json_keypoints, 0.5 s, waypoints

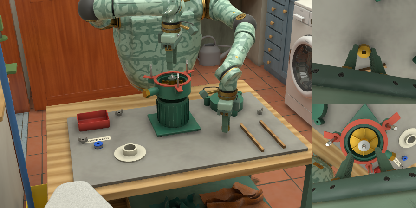R 490 -55 265, -1 0 -100, 86 -51 0, 51. L 623 106 45, -1 -1 -100, -85 53 0, 27. Base. Camera 1910 -436 836, -87 19 -45, 24 97 -4
{"right": {"points": [490.9, -54.7, 385.0, 459.6, -37.3, 265.2, 520.4, -73.0, 264.9]}, "left": {"points": [623.6, 106.6, 165.3, 603.0, 118.3, 45.4, 642.9, 93.6, 45.3]}, "base": [0.0, 0.0, 0.000]}

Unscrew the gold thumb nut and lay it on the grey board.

{"right": {"points": [490.3, -56.2, 381.1, 459.4, -38.2, 261.2, 520.2, -73.9, 260.9]}, "left": {"points": [622.5, 104.1, 143.9, 613.8, 108.7, 23.9, 630.8, 98.1, 23.9]}, "base": [0.1, 0.0, 0.000]}
